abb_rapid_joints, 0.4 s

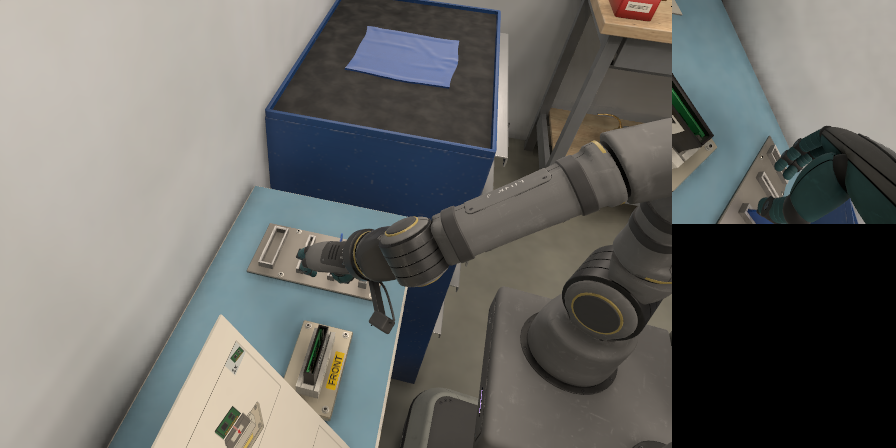R joints 28 -4 52 126 -56 39 58, 449 68 92, 7 -40 -92, 100 0 7, 31, tips 12 18 104, 17 61 106, 3 61 105. Torso joints 468. Camera 324 492 662, 18 -67 -72, -95 -31 4
MoveAbsJ [28.1,-4.5,52.5,125.7,-55.7,38.6,57.8], vmax, fine, tool0;
g_MoveTo 31.0;
Set_thumb [12.4,17.7,104.5];
Set_index [17.4,61.1,105.7];
Set_middle [3.2,61.4,105.2];
Set_torso [467.6];

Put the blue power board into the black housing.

MoveAbsJ [35.0,-5.6,41.9,131.7,-60.6,21.2,49.3], vmax, fine, tool0;
g_MoveTo 32.0;
Set_thumb [12.5,17.0,104.7];
Set_index [17.3,61.5,105.7];
Set_middle [3.2,61.8,105.2];
